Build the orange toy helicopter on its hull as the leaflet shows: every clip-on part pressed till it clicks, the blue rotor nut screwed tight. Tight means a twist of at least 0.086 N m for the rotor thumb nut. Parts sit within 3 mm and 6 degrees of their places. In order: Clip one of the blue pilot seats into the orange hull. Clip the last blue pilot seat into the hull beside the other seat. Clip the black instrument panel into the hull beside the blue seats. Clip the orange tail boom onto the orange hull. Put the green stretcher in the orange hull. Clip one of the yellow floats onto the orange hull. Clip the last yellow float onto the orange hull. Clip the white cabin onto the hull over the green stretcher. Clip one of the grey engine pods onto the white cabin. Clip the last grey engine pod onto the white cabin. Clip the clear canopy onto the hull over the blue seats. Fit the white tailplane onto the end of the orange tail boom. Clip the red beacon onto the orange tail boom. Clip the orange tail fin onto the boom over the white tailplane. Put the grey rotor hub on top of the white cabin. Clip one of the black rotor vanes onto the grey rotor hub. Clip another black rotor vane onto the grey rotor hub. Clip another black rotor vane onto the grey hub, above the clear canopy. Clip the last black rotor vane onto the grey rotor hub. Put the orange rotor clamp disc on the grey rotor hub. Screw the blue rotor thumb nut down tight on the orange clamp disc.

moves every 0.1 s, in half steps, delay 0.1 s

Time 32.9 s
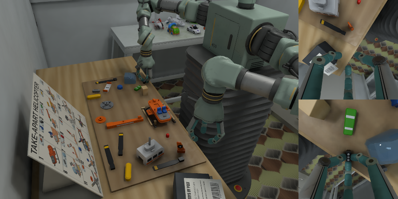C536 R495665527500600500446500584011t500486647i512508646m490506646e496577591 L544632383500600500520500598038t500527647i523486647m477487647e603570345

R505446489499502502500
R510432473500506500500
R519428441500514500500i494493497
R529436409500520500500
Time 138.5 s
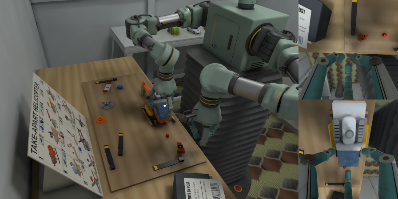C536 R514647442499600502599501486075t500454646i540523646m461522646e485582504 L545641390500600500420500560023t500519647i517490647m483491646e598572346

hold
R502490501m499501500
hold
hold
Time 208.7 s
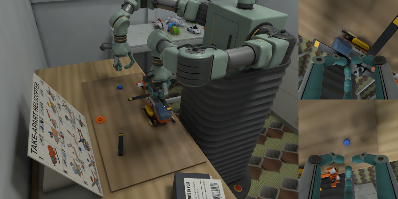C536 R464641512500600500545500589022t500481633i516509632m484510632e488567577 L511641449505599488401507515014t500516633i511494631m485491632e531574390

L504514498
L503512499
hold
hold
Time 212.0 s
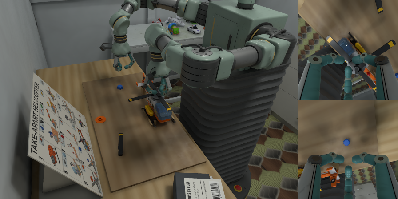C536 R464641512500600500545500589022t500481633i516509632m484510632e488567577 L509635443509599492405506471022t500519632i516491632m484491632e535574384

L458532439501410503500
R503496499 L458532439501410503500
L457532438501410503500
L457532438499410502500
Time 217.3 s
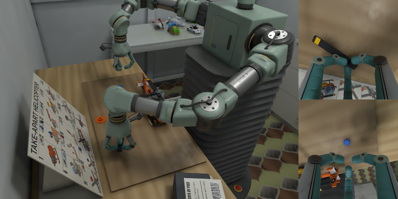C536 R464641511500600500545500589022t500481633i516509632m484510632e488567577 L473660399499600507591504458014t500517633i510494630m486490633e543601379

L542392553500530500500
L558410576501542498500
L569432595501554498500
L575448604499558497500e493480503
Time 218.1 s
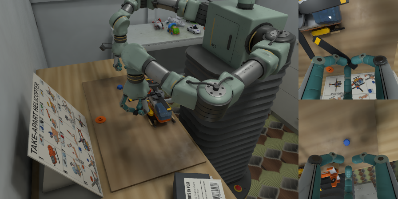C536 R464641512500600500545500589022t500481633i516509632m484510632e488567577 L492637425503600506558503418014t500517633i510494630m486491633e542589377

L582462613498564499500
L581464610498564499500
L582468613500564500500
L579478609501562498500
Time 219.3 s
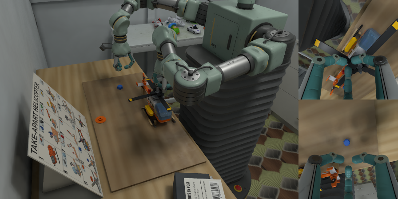C536 R464641511500600500545500589022t500481633i516509632m484510632e488567576 L517639461507600502492502400014t500517633i510494630m486491633e530591394

hold
L502500497502508494500
L503504495503514488500
L503508495502514487500
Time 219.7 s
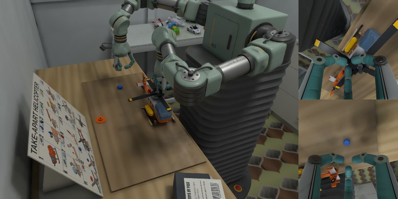C536 R464641512500600500545500589022t500481633i516509632m484510632e488567577 L517639461510600502489503401014t500517633i510494630m486491633e530591393

L502510497
L503508499
L503504499
hold
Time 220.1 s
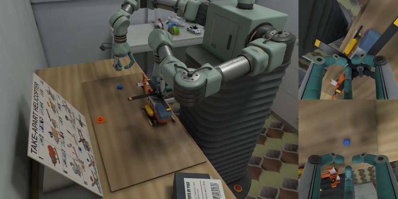C536 R464641512500600500545500589022t500481633i516509632m484510632e488567577 L517641461514599502485504401014t500517633i510494630m486491633e530592394

hold
hold
L504498498498502499500
L504498498497504498500
L504504498
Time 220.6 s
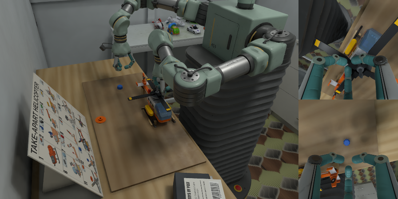C536 R464641512500600500545500589022t500481633i516509632m484510632e488567577 L517641461514599501484503401014t500517633i510494630m486491633e530592394

L503512499
L503516499
L503514499
Lt500497498m502505499
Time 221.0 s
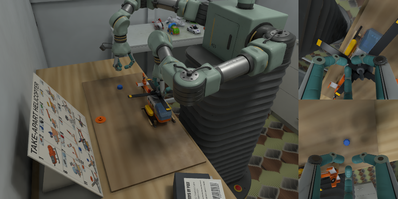C536 R464641512500600500545500589022t500481633i516509632m484510632e488567577 L517643461514599500483503401014t500517633i510494630m486491632e530592394

hold
L504506498500500500500
hold
hold
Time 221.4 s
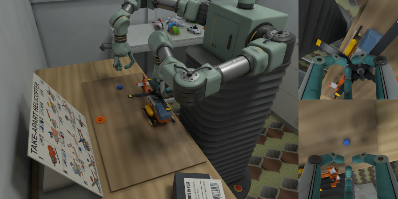C536 R464641512500600500545500589022t500481633i516509632m484510632e488567576 L517643461514599500483503401014t500517632i510494630m486491631e530592394

hold
L503502499500494500500
L502498501500488500500
hold
L502498501500492500500
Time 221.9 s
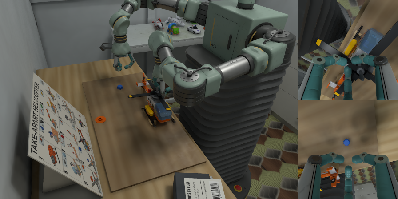C536 R464641512500600500545500589022t500481633i516509632m484510632e488567576 L517643461513599501487503401014t500517633i510494630m486491632e530593394

hold
hold
hold
Rt500497500i503502500m497501500 Lt500497498m501503499
Lt500499500m500501500
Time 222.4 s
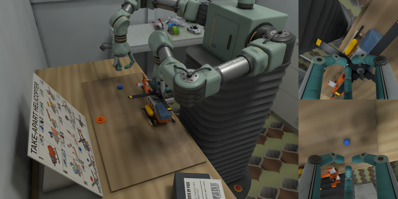C536 R464641512500600500545500589022t500481633i516509632m484510632e488567576 L517642461513599501489502401014t500517633i510494630m486491632e530593394

L504498498t500501500i501500500m499500500
Lt500503500i502499500m498499500
Lm498499500
Lt500501500i502499500
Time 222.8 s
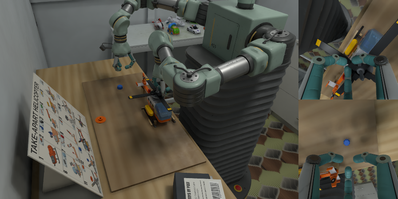C536 R464641512500600500545500589028t500478633i519511632m481511632e488567576 L517643461513599501489502401017t500519633i511494630m485490632e530593394

L503496499
L503488499
L503480499m498500501
L503474499i502499500m499500500
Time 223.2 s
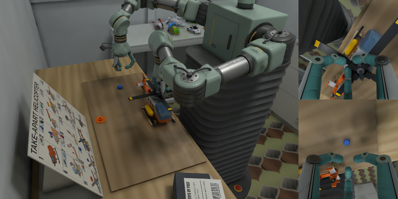C536 R464641512500600500545500589028t500478633i519511632m481511632e488567576 L517642461513599501489502401019t500519633i513493630m484490632e530592394

L502474501i503498501
L495480511i503498502
L489488521
L489498521m500501501
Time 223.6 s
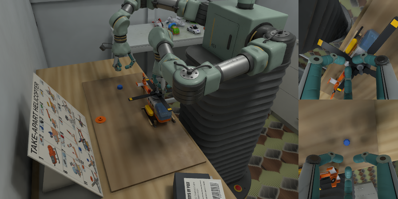C536 R464641511500600500545500589028t500478633i519511632m481511632e488567577 L517638462513599501489502401022t500519633i515491632m484490632e529590396

L492508516
L497518508
L502524501i501499500
L503518499
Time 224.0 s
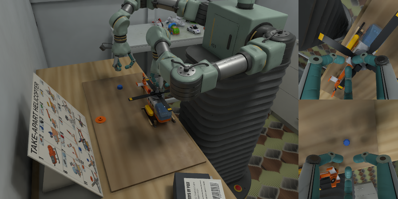C536 R464641512500600500545500589028t500478633i519511632m481511632e488567576 L515640465514599501489502401022t500519632i516491632m483491633e528591398

L503510499
L503496499
L502484501t500502503e499498502
L503472499t500502504
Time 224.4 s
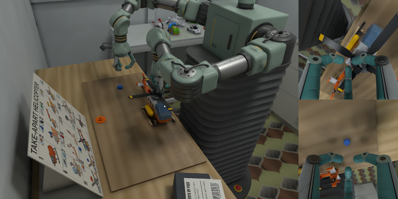C536 R464641511500600500545500589028t500478633i519511632m481511632e488567576 L515641465513599501489502401022t500518631i517490632m483491633e528591398

R502498497 L504464498
R499502480 L507456493t500499500
R494508458 L511454483t500499499
R485516431 L518462457501500503500
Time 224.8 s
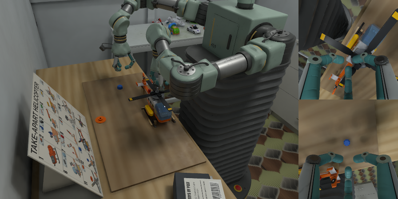C536 R464641511500600500545500589028t500478633i519511632m481511632e488567576 L515636465513599501489502401023t500520634i517490632m484491633e528589398

R478524409 L528476428499500504500
R472530389 L540494402500500507500
R471534376 L545504386499500509500
R471534369 L549510381499500509500
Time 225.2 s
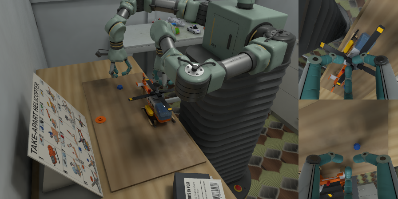C536 R459646495500600500545500589028t500478633i519511632m481511632e481571558 L519632453510599501489502401022t500519633i517490632m484491633e535586384

R471534369 L550512380
R469536368 L551514378498500506500
R468536369 L551514378498500506500
R469538368 L551514378497500508500
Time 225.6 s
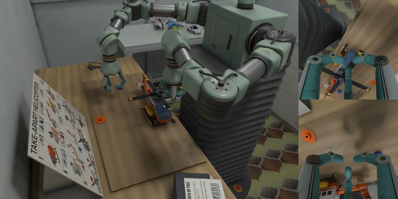C536 R454651477500600500545500589028t500478633i519511632m481511632e478575541 L526634435507600501489502401022t500519633i517490632m484491633e547586371

R468536369 L550514380497500508500
R471534376 L548514386497500508500
R474532390 L543514397498500506500
R481532419 L533518424499500504500
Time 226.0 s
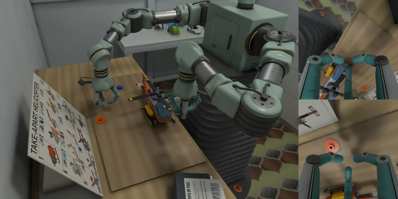C536 R448658453500600500545499589028t500478633i519511632m481511632e483583509 L534637413502600500489500401022t500519633i517490632m484491633e573585353

R488534449 L521524449
R494524477 L511520476
L504510493499500502500
R500502500500500500500
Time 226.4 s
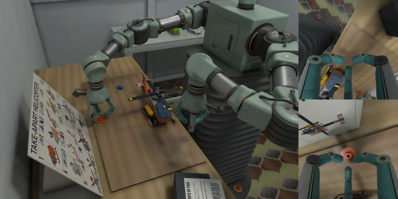C536 R446664443500600500545500589028t500478633i519511632m481511632e487588498 L537641404500600500489500401022t500519633i517490632m484491633e581587350

hold
hold
hold
hold
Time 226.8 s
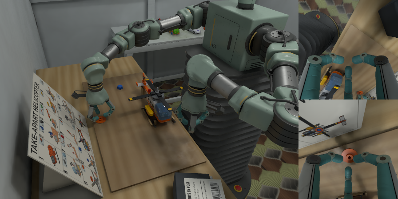C536 R445664443500600500545499589028t500478633i519511632m481511632e488588497 L538641404499600500489500401022t500519633i517490632m484491633e582587350

hold
R503498507
R502498508 L499496504
R502498508 L498496506
hold
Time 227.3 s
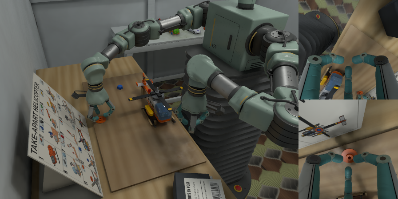C536 R445664443500600500545499589028t500478633i519511632m481511632e488588498 L538641404499600500489500401022t500519633i517490632m484491633e581587350

R503496507
hold
hold
hold
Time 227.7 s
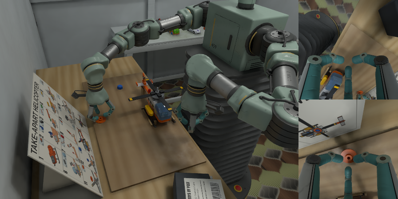C536 R445664444500600500545499589028t500478633i519511632m481511632e488588498 L537641404499600500489500401022t500519633i517490632m484491633e581587350

R504510505
R503524507499500502500
R503530507
R503526507
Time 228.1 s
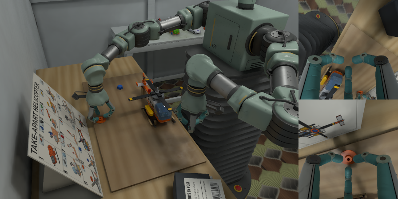C536 R445667444500600500545500589028t500478633i519511632m481511632e488590498 L537641404499600500489500401022t500519633i517490632m484491633e581587350

R504516505
hold
hold
hold
Rt500506500i496498500m504498500
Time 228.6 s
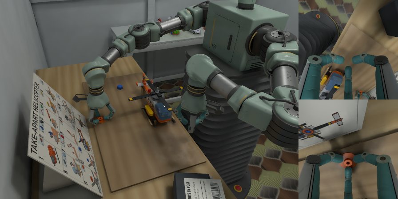C536 R445669444499600500545500589027t500478632i519511632m481511632e488592498 L537641404499600500489500401022t500519633i517490632m484491633e581587350

hold
hold
Rt500501501i496498501m504498501
Rt500498501i497498501m503498501
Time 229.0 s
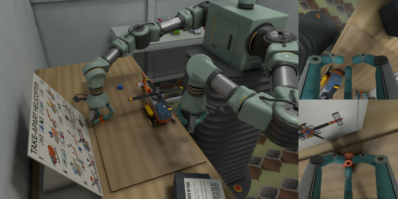C536 R445669444499600500545500589018t500484632i515509632m485509632e488592497 L537641404499600500489500401022t500519633i517490632m484491633e581587350

Ri496497500m499500500
Rt500501499i498499499m501499499
Rt500504498i496498497m504498497 L501498503
R505498503
R505486503m505497498
R505468503
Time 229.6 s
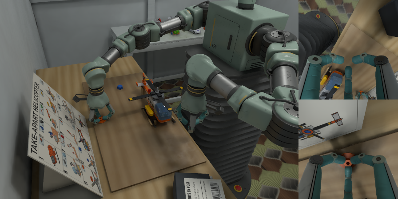C536 R445669444500600500545500589015t500484632i513507632m486508632e488591498 L537641404499600500489500401022t500519633i517490632m484491633e581587350

R502442504
R504420505
R504396505
R511378505
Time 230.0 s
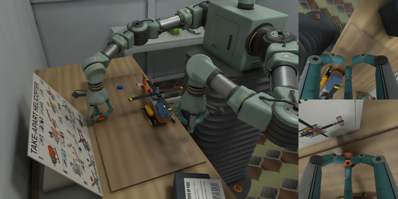C536 R445661444499600500545500589015t500484632i513507632m486508632e486584501 L537641404500600500489500401022t500519633i517490632m484491633e581587350

R533376512500498500500
R561386516500496500500
R592412527501494498500
R615438532501494498500
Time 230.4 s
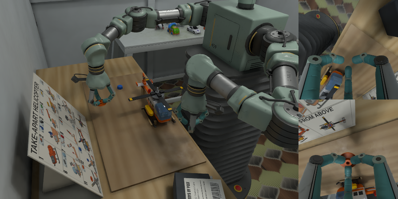C536 R451642445499600500544501590015t500484632i513507632m486508632e483570510 L537641404499600500489500401022t500519633i517490632m484491633e581587350

R629460536501492498500
R635472535499492497500
R636478536499492497500
R636480536499492497500
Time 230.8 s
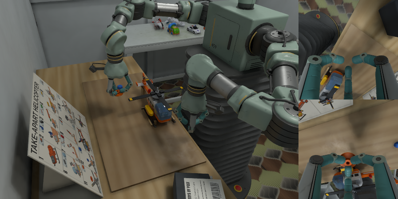C536 R471635450499600500540500592015t500484632i513507632m486508632e481564520 L537641405499600500489500401022t500519633i517490632m484491633e581587350

R636482536499492497500
R636482534499492497500
R628482534501492498500
R616486530501492498500m505498497
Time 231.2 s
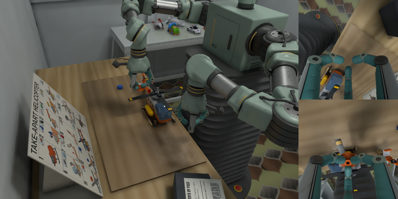C536 R493632455500600499536501593015t500484632i513507632m486508632e481561524 L537641404499600500489500401022t500519633i517490632m484491633e581587350

R590498523
R563512517499496497500
R536514511
hold
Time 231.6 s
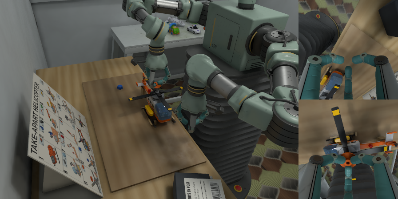C536 R507632458500600500533500594015t500484632i513507632m486508632e481562523 L537641404499600500489500401022t500519633i517490632m484491633e581587350

hold
hold
hold
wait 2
R500500500
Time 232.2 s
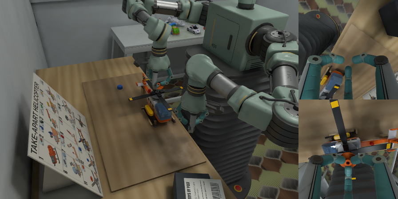C536 R509633459501600499533500595015t500484632i513507632m486508632e481563523 L537641404499600500489500401022t500519633i517490632m484491633e581587350

hold
hold
hold
R499500502499500502500
hold
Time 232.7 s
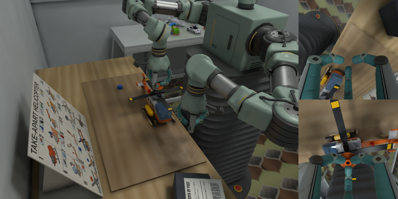C536 R508633458501600499533500595015t500484632i513507632m486508632e481563522 L537641404499600500489500401022t500519633i517490632m484491633e581587350

R500502500499498502500
R502502501
R502506501
R501508503i497500499
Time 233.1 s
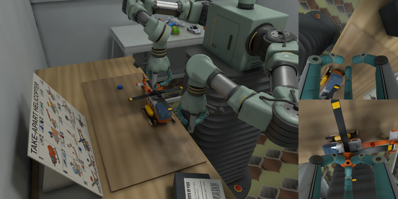C536 R508634458500600499532501595015t500484632i513507632m486508632e481563522 L537641404499600500489500401022t500519633i517490632m484491633e581587350

hold
hold
hold
hold
R502512504
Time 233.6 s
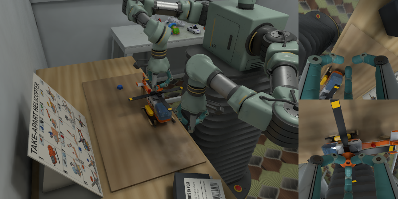C536 R508635458500600499532501595015t500484632i513508632m486508632e481564522 L537641404499600500489500401022t500519633i517490632m484491633e581587350

R503524502
R502528501
R502522501
hold
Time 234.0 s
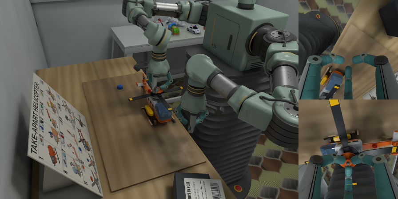C536 R508639458500600499532501595015t500484632i513508632m486508632e480567522 L537641404499600500489500401022t500519633i517490632m484491633e581587350

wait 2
Rt500502499m503498498
Rt500501500i499500500m501499500
R502498501t500499500i501500500m499500500
Rt500498500i502501500m498501500
R502492501t500497500i503502500m497502500
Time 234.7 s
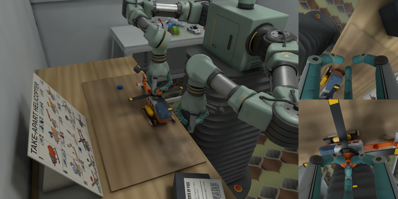C536 R508639458500600499532501595017t500483632i514508632m486509632e480567521 L537641405499600500489500401022t500519633i517490632m484491633e581587350

R501484503m498501500
R501470503
R502462504i501501500
R502468504
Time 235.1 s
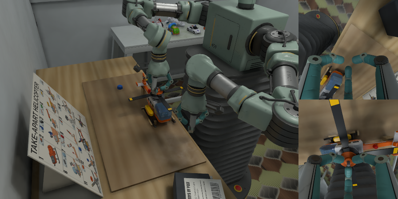C536 R508637458500600499532501595022t500481632i516510632m484510632e480565522 L537641404500600500489500401022t500519633i517490632m484491633e581587350

Rm499500500
hold
hold
hold
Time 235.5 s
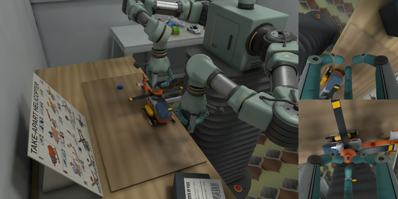C536 R508634458500600499532501595023t500480632i517510632m483510632e481563522 L537641404499600500489500401022t500519633i517490632m484491633e581587350

R499478502500498500500t500491500i508504500m493504500
R491460499500494500500t500486503i515508505m486508505
R467456493500474500500t500483510i515508511m485509511
R438466486500454500500t500486511
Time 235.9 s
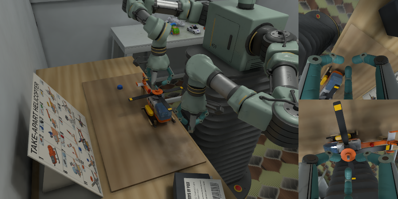C536 R506630457500600499528501596051t500467637i529517638m471517638e481560523 L537641404499600500489500401022t500519633i517490632m484491633e581587350

R411490483500432500500t500492508i508505507m492505507
R394510479500422500500
R393524478502420501500t500497502
R402528479501426503500t500499500
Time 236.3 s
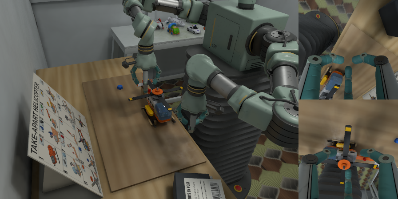C536 R491630454501600500488500599069t500458646i537522645m463522645e482558523 L537641405499600500489500401022t500519633i517490632m484491633e581587350

R426532485501442503500t500499500
R451532492499460502500
R473526497499476502500
hold
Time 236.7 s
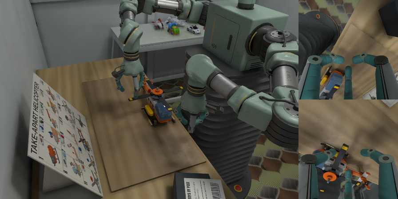C536 R480635451500600500462500592069t500458646i537522645m463522645e481561520 L537641404499600500489500401022t500519633i517490632m484491633e581587350

hold
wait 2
Rt500499500
Rt500494502i505503502m495503502
Rt500485503i516509504m484509504
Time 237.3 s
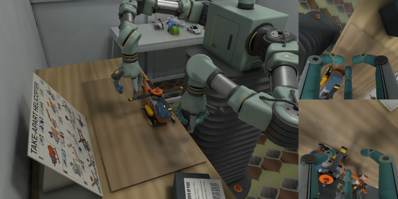C536 R480636451500600500460500592073t500456646i538522646m462522646e481561520 L537641404499600500489500401022t500519633i517490632m484491633e581587350

Rt500469503i526515503m474515503
Rt500471500i526515500m474515500
Rt500479497i518510497m482510497
hold
